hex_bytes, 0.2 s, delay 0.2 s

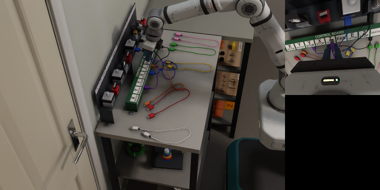R -41 1195 1335, -18 98 7, 34 0 94, 13. Base. Camera 1314, -4 73 68, 100 6 0

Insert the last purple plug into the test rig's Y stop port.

88D7F585F80A8027E6FFF800800800
